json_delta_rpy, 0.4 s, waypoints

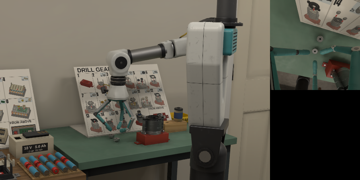R 405 -350 23, 0 0 -100, -82 -58 0, 36, tips 0 -24 167, 21 12 167, -21 12 167. Base. Camera -153 1188 500, 30 -94 -18, -95 -31 4

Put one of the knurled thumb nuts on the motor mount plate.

{"arm": {"position": {"x": 1.0, "y": 0.6, "z": -26.7}, "rotation": {"roll": 0.5, "pitch": -0.2, "yaw": -0.5}, "thumb": {"thumb_x": 0.0, "thumb_y": -0.1, "thumb_z": -0.1}, "index": {"index_x": -0.3, "index_y": 0.4, "index_z": -0.2}, "middle": {"middle_x": -0.1, "middle_y": 0.1, "middle_z": 0.8}}, "base": {"forward": 0.0, "left": 0.1, "turn_left": 0.0}}
